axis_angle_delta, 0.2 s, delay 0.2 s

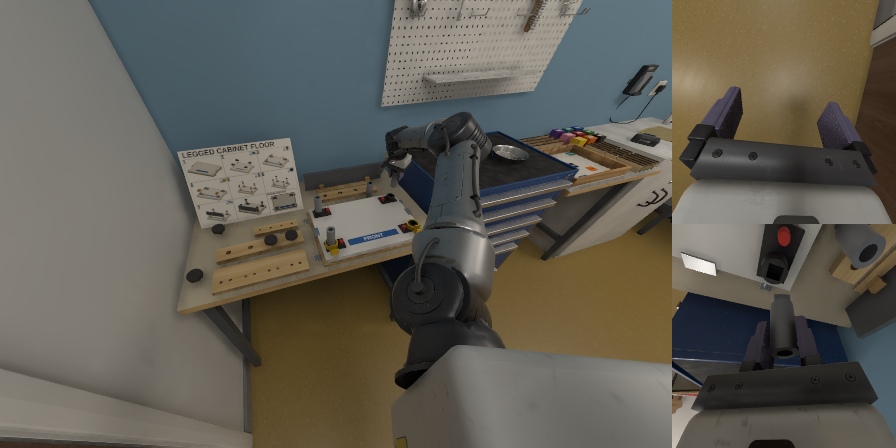R -12 -920 987, -15 -21 -97, 81 -59 1, 29. L 75 360 392, -31 44 -84, 93 31 -19, 94. Base. Head -85 44. Camera 167 -82 1491, 6 -72 -69, -100 -9 0

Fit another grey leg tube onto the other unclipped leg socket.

right position: -0.6 0.0 -0.6; rotation: 0.16 0.18 -0.97 1.2; gripper: 0.1
left position: 0.1 0.0 0.0
base: 0.0 0.0 0.0
head: 0.1 0.1
